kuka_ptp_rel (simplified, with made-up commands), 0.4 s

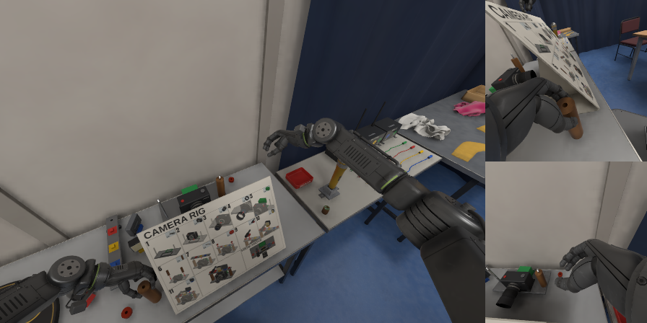R joints 66 25 -64 65 95 -48 18, 643 -22 1120, -24 64 -73, 94 34 -1, 20, tips 12 23 105, 20 55 105, 5 56 105, -9 33 56, -19 34 49. L joints -41 59 2 103 113 -47 -59, 251 306 894, -26 -40 -88, -76 65 -7, 25, tips 13 -21 104, 20 -57 105, 5 -59 105, -8 -34 50, -18 -33 45. Torso joints 882. Base. Camera 135 10 1556, 71 8 -70, 11 -99 0

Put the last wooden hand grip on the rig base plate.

R: PTP_REL {A1 0.05, A2 0.04, A3 0.00, A4 0.08, A5 -0.02, A6 -0.03, A7 0.09}
L: PTP_REL {A1 -7.32, A2 2.54, A3 10.04, A4 3.92, A5 4.45, A6 0.65, A7 1.95}
L: GRIP(9.7)
L: SET_ring({ring_x 0.1, ring_y 0.1, ring_z -1.1})
L: SET_little({little_x -0.3, little_y -0.1, little_z -1.2})
